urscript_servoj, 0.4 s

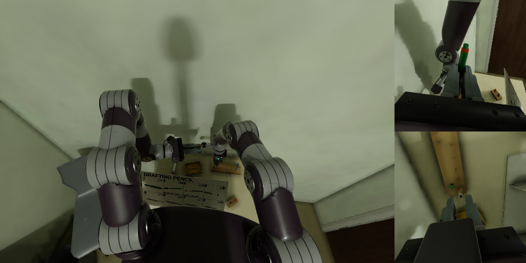R joints -18 65 23 66 0 28 109, 495 -49 119, -1 -1 -100, -100 1 1, 22. L joints 15 40 25 118 -83 -78 161, 414 59 363, 35 -91 -21, -92 -29 -27, 12. Torso joints 864. Base. Camera 20 11 975, 63 8 -78, 13 -99 0
servoj([-0.3128, 1.1284, 0.3930, 1.1487, -0.0078, 0.4819, 1.9034]) # right
rq_move(195) # right
servoj([0.2603, 0.6981, 0.4387, 2.0529, -1.4526, -1.3604, 2.8146]) # left
rq_move(224) # left
set_torso([0.864])
set_base([0.000, 0.000, 0.0000])

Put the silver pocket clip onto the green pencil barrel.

servoj([-0.3144, 1.2126, 0.3861, 1.0868, -0.0074, 0.4652, 1.9059]) # right
servoj([0.2624, 0.6993, 0.4386, 2.0519, -1.4555, -1.3610, 2.8149]) # left
rq_move(255) # left
